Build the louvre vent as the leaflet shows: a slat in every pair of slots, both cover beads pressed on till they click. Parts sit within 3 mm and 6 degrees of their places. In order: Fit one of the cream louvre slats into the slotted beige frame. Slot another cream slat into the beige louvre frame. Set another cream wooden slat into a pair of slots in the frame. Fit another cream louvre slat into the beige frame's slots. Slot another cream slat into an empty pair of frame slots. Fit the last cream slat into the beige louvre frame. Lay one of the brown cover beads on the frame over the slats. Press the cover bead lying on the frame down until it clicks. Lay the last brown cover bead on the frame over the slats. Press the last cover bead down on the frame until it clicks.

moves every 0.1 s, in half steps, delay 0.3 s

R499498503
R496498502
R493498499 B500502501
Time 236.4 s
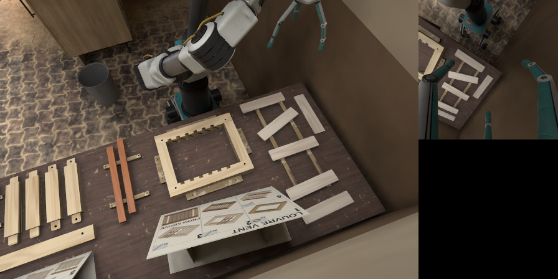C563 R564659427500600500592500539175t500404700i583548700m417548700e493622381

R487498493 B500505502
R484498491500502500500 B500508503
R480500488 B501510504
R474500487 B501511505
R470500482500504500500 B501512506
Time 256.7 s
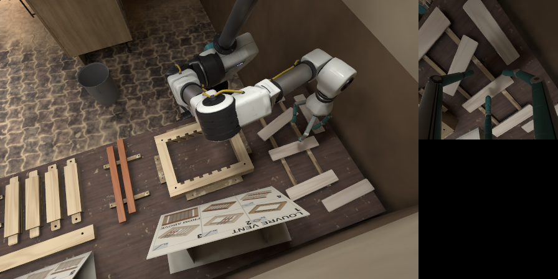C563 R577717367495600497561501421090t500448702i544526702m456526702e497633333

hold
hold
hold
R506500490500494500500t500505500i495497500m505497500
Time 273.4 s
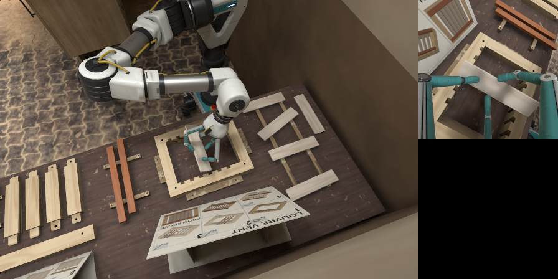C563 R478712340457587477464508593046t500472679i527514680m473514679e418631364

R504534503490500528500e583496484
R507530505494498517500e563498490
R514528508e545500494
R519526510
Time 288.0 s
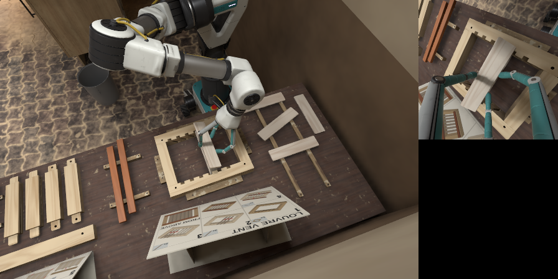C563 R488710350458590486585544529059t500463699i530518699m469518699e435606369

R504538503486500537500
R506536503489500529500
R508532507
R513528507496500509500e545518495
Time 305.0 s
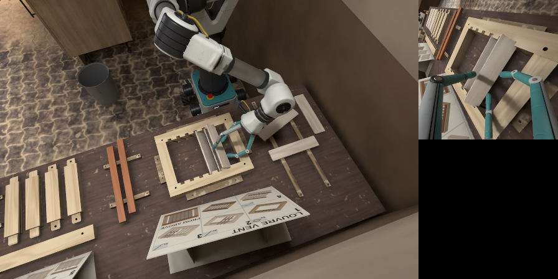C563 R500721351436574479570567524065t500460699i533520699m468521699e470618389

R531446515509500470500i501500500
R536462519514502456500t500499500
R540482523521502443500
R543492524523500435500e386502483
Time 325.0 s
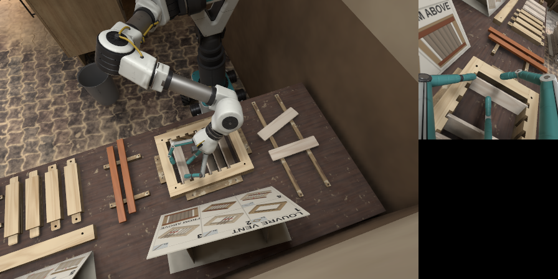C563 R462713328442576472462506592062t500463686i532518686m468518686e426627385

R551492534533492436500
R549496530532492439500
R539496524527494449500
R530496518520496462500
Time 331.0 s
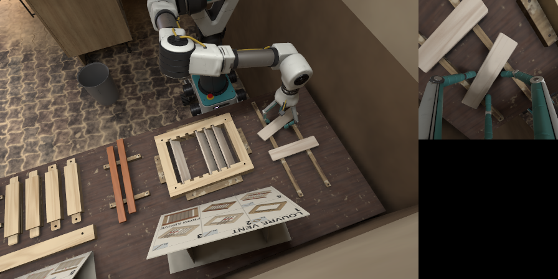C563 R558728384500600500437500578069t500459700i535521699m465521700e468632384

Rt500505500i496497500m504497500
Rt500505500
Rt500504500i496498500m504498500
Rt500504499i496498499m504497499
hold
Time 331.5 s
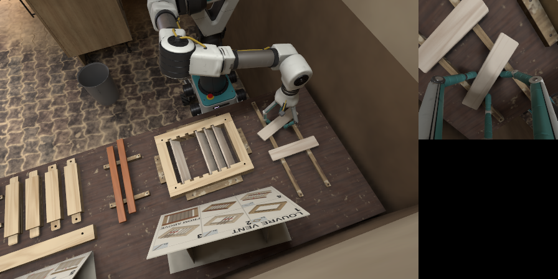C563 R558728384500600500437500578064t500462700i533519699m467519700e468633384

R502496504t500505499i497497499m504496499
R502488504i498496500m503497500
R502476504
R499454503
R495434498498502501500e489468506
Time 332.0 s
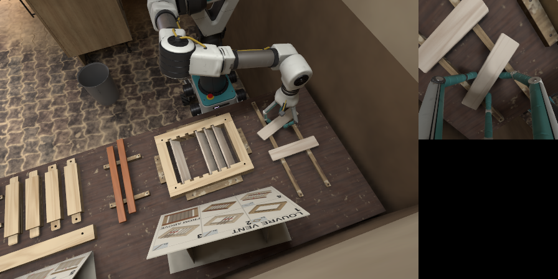C563 R558728384500600500437500578060t500463699i530519699m469518699e468633384

R476426490497514499500e471458505
R455430481495528498500i499496499m501496499e449454503
R423450467489548497500e419460499
R399470458486562496500e399464499
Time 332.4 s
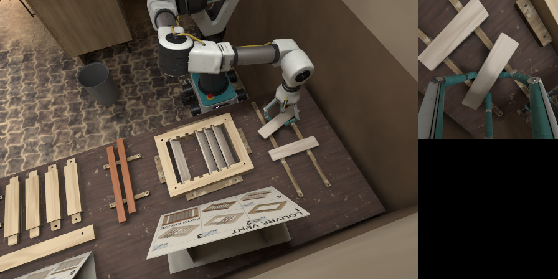C563 R558722384500600500438500578059t500463699i530518699m470518700e467630384

R385484449484572495500e389468502
R381490447484576495500e395476505
R381490447483576498500e402480508
R381490447482576501500e414480513
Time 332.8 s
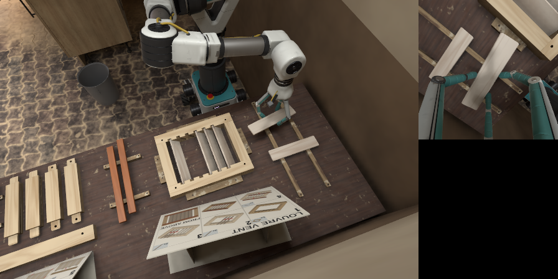C563 R547713379501600494457506590059t500463700i531518699m470518699e456622385

R383490446481576503500e424482515
R385490445482578505500e435484515
R388490446482578505500e444488515
R387490444482576508500e452492513
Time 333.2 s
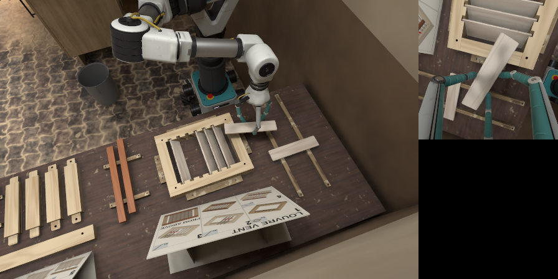C563 R526712369499599484500516599059t500463700i531518699m470518699e438617386

R387490444482576510500e460496511
R386488442484576513500e471494509
R386490442487576514500e479496507
R387492441488576516500e484500504
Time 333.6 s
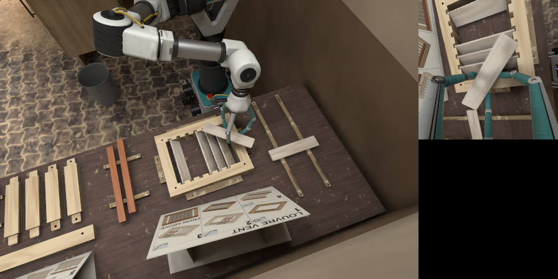C563 R506710359488597477542526587059t500463700i531518699m470518699e427615389

R390492442488572516500e485506502
R395494446490564515500e488508500
R407500455492546511500
R423506467495530507500
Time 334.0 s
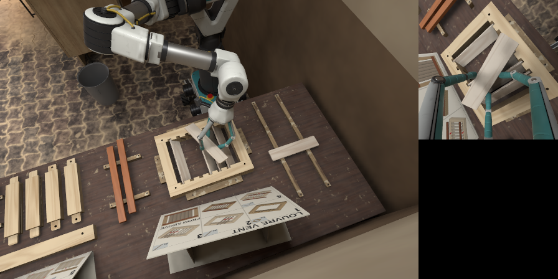C563 R485709349471593479573536558059t500463700i531518699m470518699e422614391

R445508480
R464508488e476524497
R481504495e480522497
R493500499e489516497
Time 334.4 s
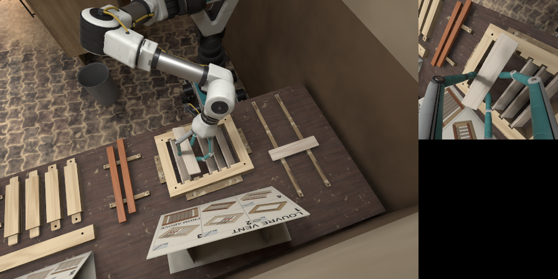C563 R468709341460590486585543532059t500463700i531518699m470518699e419615391

hold
hold
hold
hold
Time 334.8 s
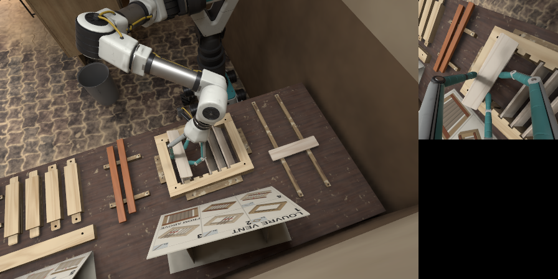C563 R463710339459590486585544530059t500463700i531518699m470518699e415618391

hold
hold
hold
R504496503
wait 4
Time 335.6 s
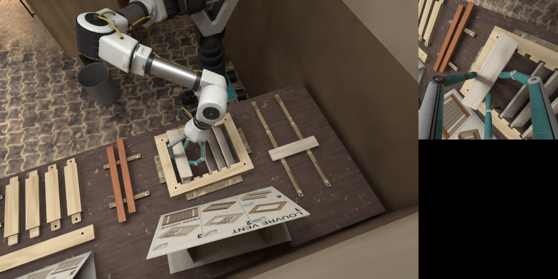C563 R463710339458590486585544530059t500463700i531518699m470518699e415618391

R501502502498500505500
R501508502495500512500
R501518502492500523500
R501526502490500531500
R503532501486500537500
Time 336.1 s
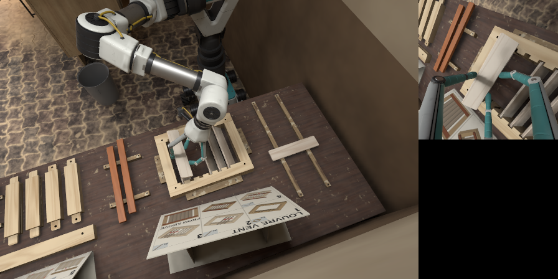C563 R463710339458590486585544530059t500463700i531518699m470518699e416618391

R504536503486500537500
R504534503487500530500
R506532503491500521500e558520484
R510526506495500512500
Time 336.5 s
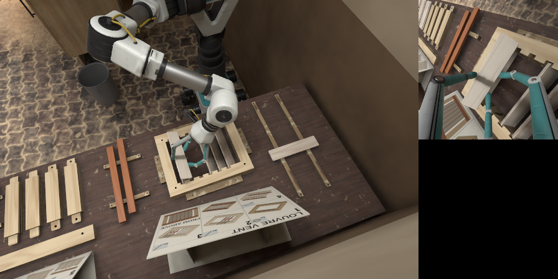C563 R462714339445581482577558527059t500463700i531518699m470518699e425619388

R514524508
R518522508
R521520509
R518516508
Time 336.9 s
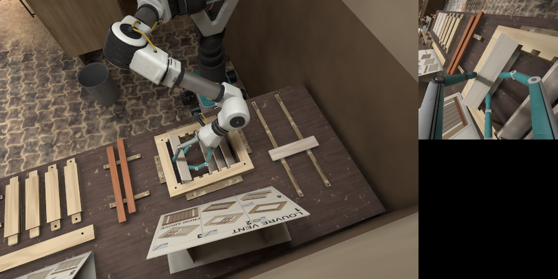C563 R462719338433571478567570523059t500463700i531518699m470518699e436622385

R516510507
R510504506
hold
Ri499497500m500497500
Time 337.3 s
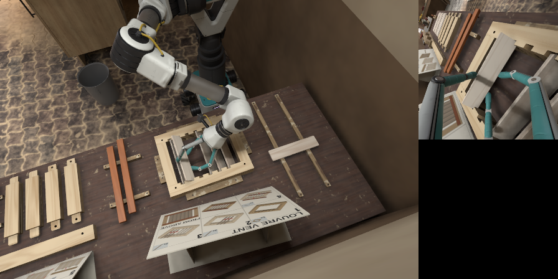C563 R465723339433570478566571523059t500462700i531517699m470518699e440624383

hold
hold
Rt500503500i500499500m500498500
Rt500499500i500500499m501500500
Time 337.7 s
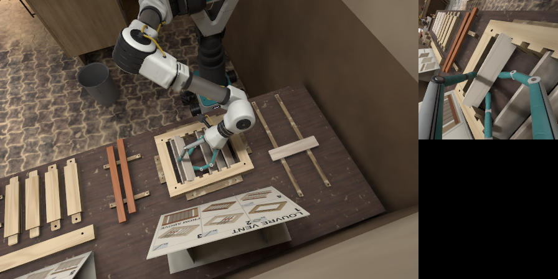C563 R466724340433571478567571523059t500462700i530518699m470518699e440625383

Ri501500500m499500500
Rt500498500i502501500m498501500
Rt500498500i503501500m497501500
Rt500497500i503501500m497501500
Rt500499500m498501500
hold
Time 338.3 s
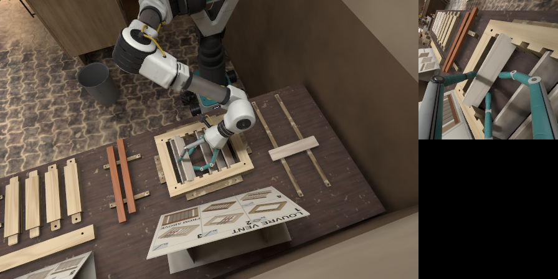C563 R466724340433571477567571523062t500461700i531518699m469519699e440625383

R502494504
R506492503
R512486505
R518478508
R522466511i501501500m499501500
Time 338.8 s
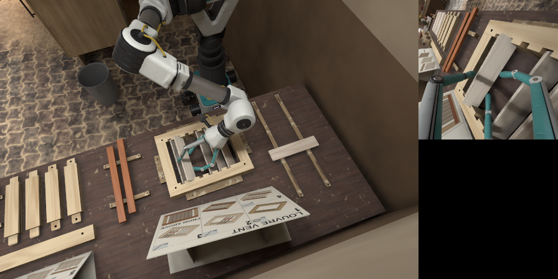C563 R466724340433571478567571523067t500459700i533520699m466520699e440625383

R523450512
R535438513503494496500i502501500m498501500
R553434514505482493500e505464513
R579444518511466487500e509464513
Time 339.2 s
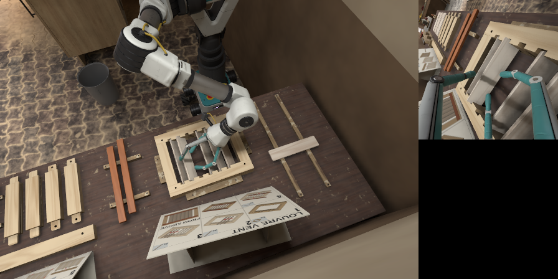C563 R469721341433571477567571523067t500459700i534520699m466520699e442624384

R608462522517450481500
R629480527523438476500
R640490526524430473500
R642494525526428472500e505506497
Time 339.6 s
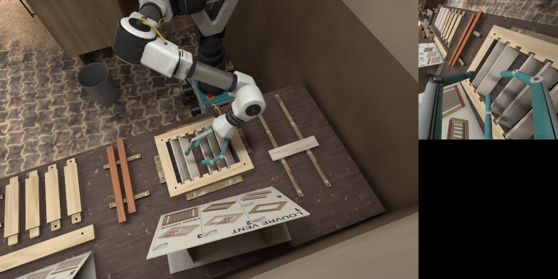C563 R477712342438574474567568531069t500459700i535520699m465521699e443617386

R643494524526428472500
R645494523528428476500
R646494520531428481500
R648496519533428486500e552530490
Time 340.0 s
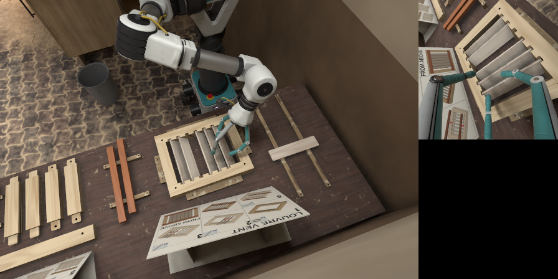C563 R501710345461585465557552563070t500459700i535520699m464521699e444616386

R649496518536428491500e573536492
R649496518537428493500e590544494
R651496517538428495500e607550500
R643500515537432496500
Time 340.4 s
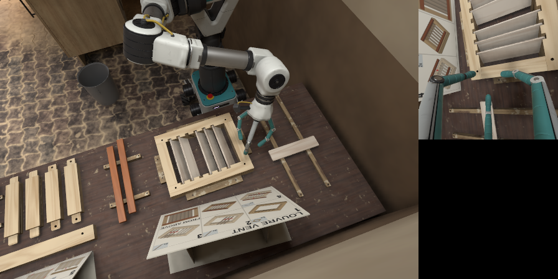C563 R527710349485594470530533590070t500459700i535520699m464521699e449620385

R631506514532438496500i500500501
R601508513523450496500
R565512510514468497500
R531510506
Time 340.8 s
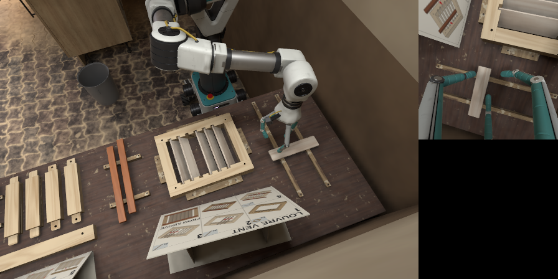C563 R553711352497599489491511599070t500459700i535520699m464521699e467627385

R511506503502494499500
hold
hold
hold
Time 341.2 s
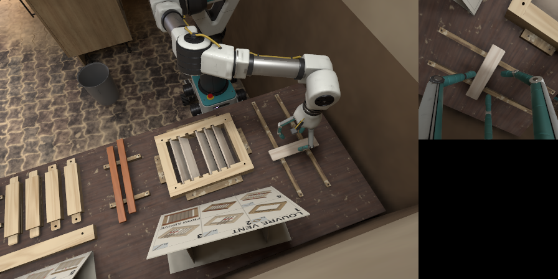C563 R567713354499600500469500595070t500459700i536521700m464521699e480634387

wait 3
R501512502
R501528502e504514500
R501550502e508526498
R502560504e505532497
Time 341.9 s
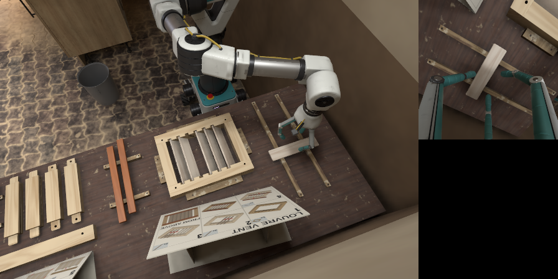C563 R567713354500600500468500595070t500459700i536521700m464521699e481635387

R502560504e505536497
R502550504e505532497
R501534502e502524499
R499522503e502518499
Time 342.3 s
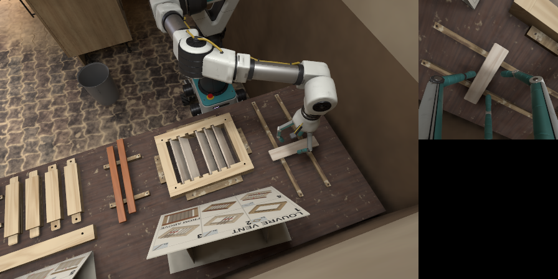C563 R567720354499600500468500595070t500459700i536521700m464521699e481637387

Re503512501
R499504503
hold
hold
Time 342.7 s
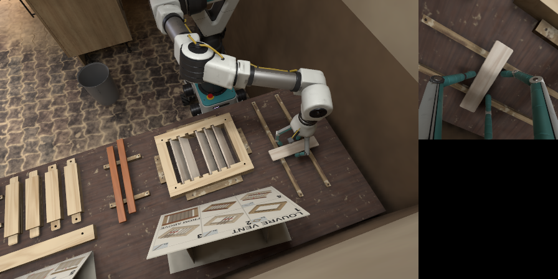C563 R567727354500600500468500595070t500459700i536521700m464521699e481641386

hold
Rt500505500i495497500m504497500
hold
Rt500505500i495497500
Rt500502499i498498499
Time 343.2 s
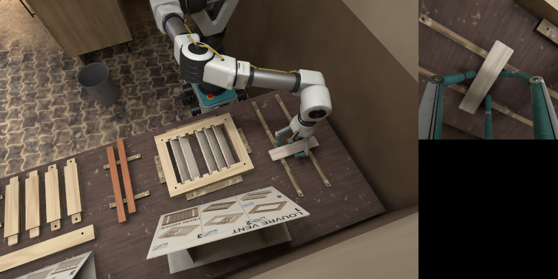C563 R567728354500600500468500595070t500459700i536521700m464521699e481642386

Rt500504499i496497499m504498500
Rt500505499m505497499
R501492502m504497499
R501484502i497497499m501497499
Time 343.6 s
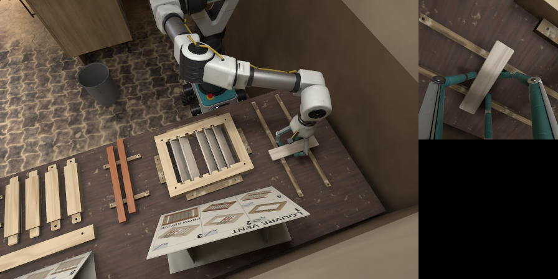C563 R567728354500600500468500595062t500462700i531519700m467519699e481642386

R501464502
R497438504500502500500
R479424503497510499500i499496500m501497500e476456497
R448424501491526500500
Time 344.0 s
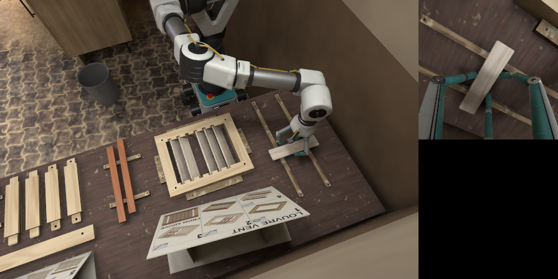C563 R567727354500600500468500595059t500463699i530518699m470518699e481641386

R412440498487544501500
R379462496482562501500e386444483
R358478496480572502500e372448488
R349486496479578503500e375452496
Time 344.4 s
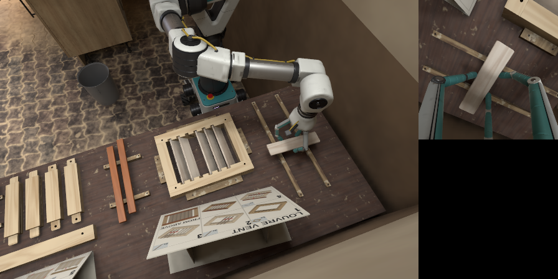C563 R562716354500600497476503597059t500463699i530518699m469518699e477634386

R348488497477578504500e381456504
R348488495478580505500e393464509
R348488495480580509500e411468513
R350488494483580514500e427474513
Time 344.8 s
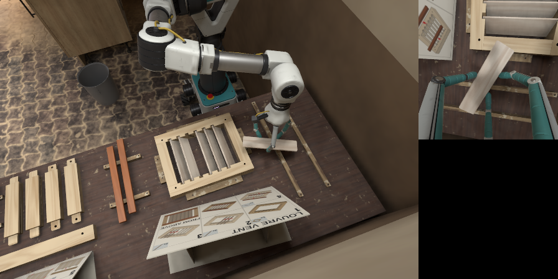C563 R538712352496599486517515597059t500463699i530518699m469518699e456625384

R352490493485578518500e441478514
R353488490486578519500e448484513
R355488489486578519500e449484515
R359490489485574518500e448492513
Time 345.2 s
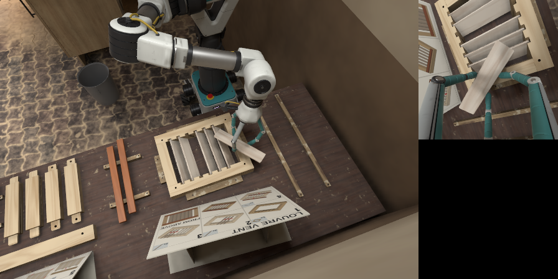C563 R512710350483596479557527577059t500463699i530518699m469518699e438618386

R371494486488562516500e451498511
R392502487491544512500e452506508
R419508485495524507500e462510505
R446510489
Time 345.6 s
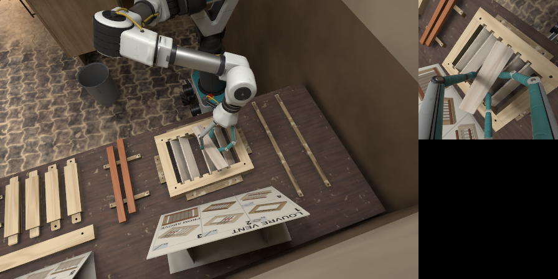C563 R486708348465592483581539543059t500463699i530518699m469518699e429615389

R468508492
hold
hold
hold
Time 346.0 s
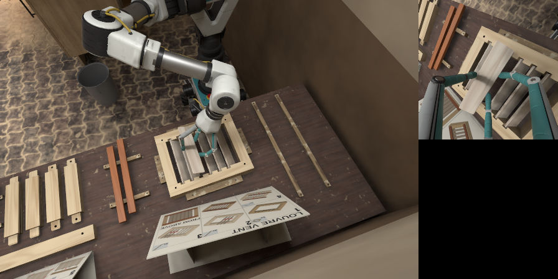C563 R472710346459590486585543530059t500463699i530518699m469518699e421615390

hold
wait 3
R501502502498502505500
R499510503496502514500
R499524503491500525500
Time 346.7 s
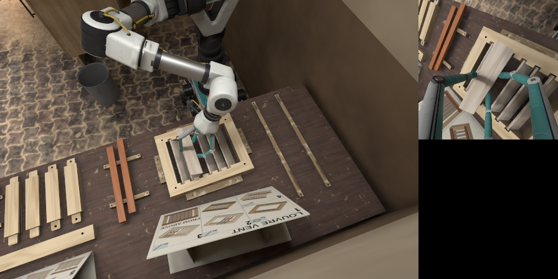C563 R471710346459590486585544530059t500463699i530518699m469518699e420616390

R499534503489500534500
R499540503488500536500
R501540502488500532500
R505536504490500524500
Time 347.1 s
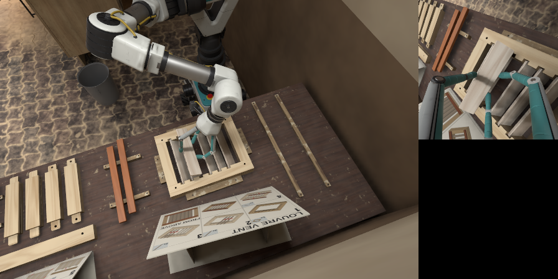C563 R470713345451586484581552528059t500463699i530518699m469518699e424616389

R508530507
R511522508
R510516506
R510506506502498495500e500500500
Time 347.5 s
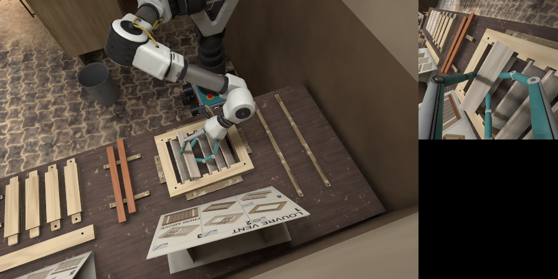C563 R469719345437575479570567524059t500463699i530518699m469518699e436620385

R509500504503498489500
R507496505504500486500
R505494504504500486500
hold
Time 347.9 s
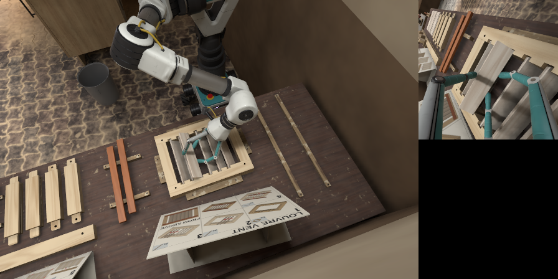C563 R470722346437575479570567524059t500462700i530517700m469517699e439622384

hold
R504496503
Ri497498499m502499499
hold
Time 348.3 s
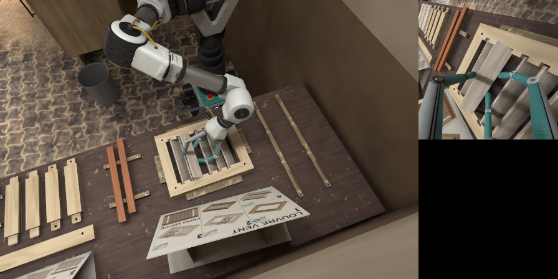C563 R471722346442579480575561526059t500462700i529518700m470517699e435621385

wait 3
R499500503
hold
hold
Rt500503500i500499500m500499501
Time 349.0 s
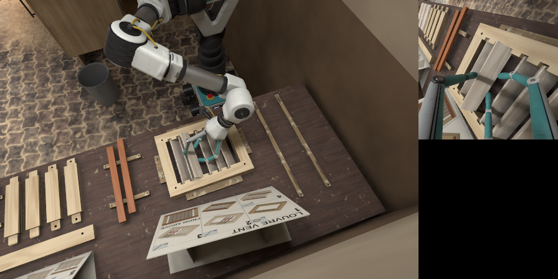C563 R472721346442579480575561526056t500464699i528517699m471518698e435621385

Rt500500499i503500501m498500501
Rt500497500i506502501m495502501
Rt500496500i507503501m495503501
Ri507503501m494503501
Ri506503500m494503500
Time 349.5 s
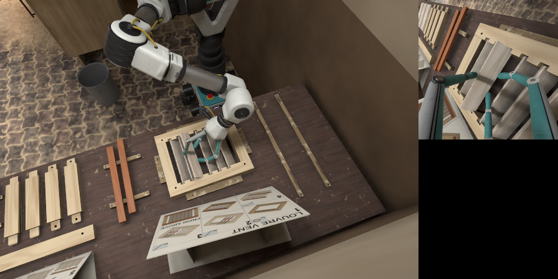C563 R472722346442579480575561526057t500463699i528517699m470518699e435621385

Ri505503500m494503500
Ri504504500m495503500
R504496503m496504501
R506494503i503504500
